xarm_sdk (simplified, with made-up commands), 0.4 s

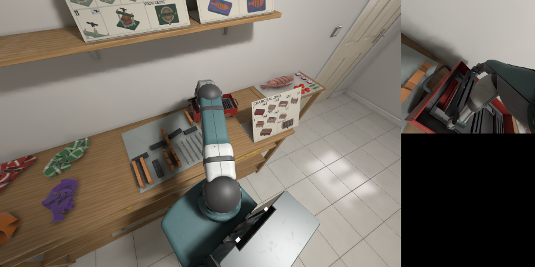R 691 -397 128, -2 -9 -100, 90 -44 2, 96, tips 15 -23 117, 21 114 120, 4 114 122. Base. Head -38 53. Camera -1 126 896, 47 -37 -80, -62 -79 0
arm.set_servo_cartesian([691.2, -396.8, 128.1, 178.6, 5.0, 63.5])
arm.set_gripper_position(850)
arm.move_thumb(15.1, -22.7, 117.3)
arm.move_index(21.2, 113.7, 119.6)
arm.move_middle(4.2, 113.8, 121.9)
base.move(0.0, 0.0, 0.0)
head.move(-38.1, 53.0)

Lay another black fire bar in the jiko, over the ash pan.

arm.set_servo_cartesian([690.0, -397.2, 112.3, 178.2, 5.1, 63.3])
arm.move_thumb(13.1, -12.1, 120.2)
arm.move_index(20.4, 101.4, 123.8)
arm.move_middle(4.3, 104.4, 123.9)
